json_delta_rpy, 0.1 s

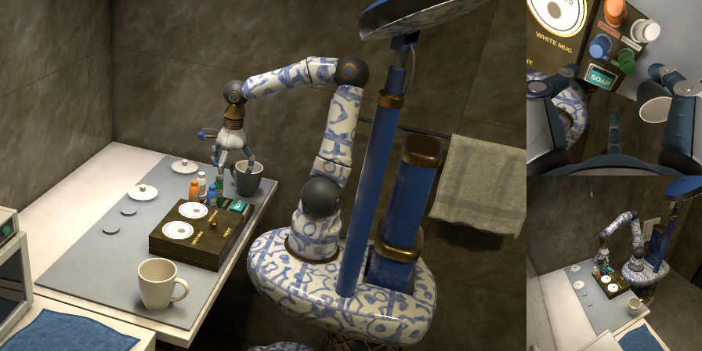R 365 -112 978, 1 2 -100, -3 -100 -2, 107, tips 0 -62 147, 53 30 147, -53 31 146. Base. Camera -69 1313 1798, 19 -85 -48, -95 -28 11

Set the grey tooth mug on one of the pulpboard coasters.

{"arm": {"position": {"x": -4.7, "y": -22.6, "z": 1.7}, "rotation": {"roll": 0.1, "pitch": 0.1, "yaw": -7.4}, "grip": 0.76}}
